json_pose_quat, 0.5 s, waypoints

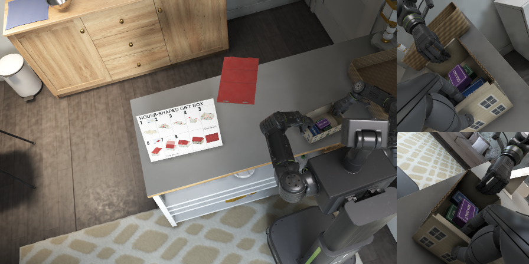R 508 -330 804, 0 1 -100, -4 100 1, 5, tips 13 30 104, 18 47 106, 4 48 106, -10 50 102, -23 50 92. L 486 -121 806, -1 0 -100, -16 99 0, 5, tips 13 -31 104, 17 -48 105, 3 -49 105, -10 -51 102, -24 -50 92. Base. Camera -323 552 2518, 51 -6 -86, -30 -95 -12
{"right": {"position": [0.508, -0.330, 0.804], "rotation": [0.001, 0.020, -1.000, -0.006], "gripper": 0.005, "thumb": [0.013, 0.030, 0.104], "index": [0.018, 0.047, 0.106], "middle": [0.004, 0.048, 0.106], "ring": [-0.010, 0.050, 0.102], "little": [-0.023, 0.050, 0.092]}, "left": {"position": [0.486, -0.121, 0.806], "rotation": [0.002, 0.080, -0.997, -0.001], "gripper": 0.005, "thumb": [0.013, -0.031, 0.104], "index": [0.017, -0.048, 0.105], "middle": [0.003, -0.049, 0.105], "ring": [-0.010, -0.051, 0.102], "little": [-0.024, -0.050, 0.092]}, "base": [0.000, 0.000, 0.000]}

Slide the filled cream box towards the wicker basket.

{"right": {"position": [0.510, -0.334, 0.804], "rotation": [0.001, 0.018, -1.000, 0.001], "gripper": 0.004, "thumb": [0.013, 0.029, 0.104], "index": [0.018, 0.048, 0.106], "middle": [0.004, 0.049, 0.106], "ring": [-0.010, 0.051, 0.102]}, "left": {"position": [0.487, -0.123, 0.805], "rotation": [0.000, 0.084, -0.996, 0.001], "gripper": 0.004, "thumb": [0.013, -0.030, 0.104], "index": [0.017, -0.049, 0.105], "middle": [0.003, -0.050, 0.105], "ring": [-0.010, -0.052, 0.102], "little": [-0.024, -0.052, 0.092]}}
